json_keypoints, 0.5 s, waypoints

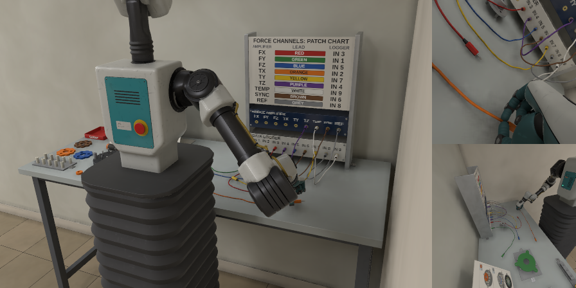R 284 -370 17, 7 -21 -98, 98 20 3, 0, tips 17 37 106, 19 53 108, 7 45 64, -10 43 57, -22 41 52. Base. Camera -927 -660 736, 84 40 -36, 42 -91 -5
{"arm": {"points": [275.7, -345.1, 134.3, 274.3, -371.9, 16.9, 293.9, -367.9, 17.4], "thumb": [16.9, 37.2, 106.0], "index": [18.9, 53.1, 108.2], "middle": [6.7, 44.6, 63.6], "ring": [-10.2, 42.5, 56.8], "little": [-21.9, 41.4, 51.7]}, "base": [0.0, 0.0, 0.000]}

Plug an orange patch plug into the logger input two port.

{"arm": {"points": [287.0, -327.5, 156.1, 303.9, -352.3, 39.5, 320.6, -341.4, 41.3], "thumb": [17.4, 40.9, 104.4], "index": [19.4, 48.8, 105.5], "middle": [6.7, 44.7, 65.3], "ring": [-10.1, 42.6, 57.3], "little": [-21.7, 41.3, 52.3]}, "base": [-0.1, 0.1, 0.000]}
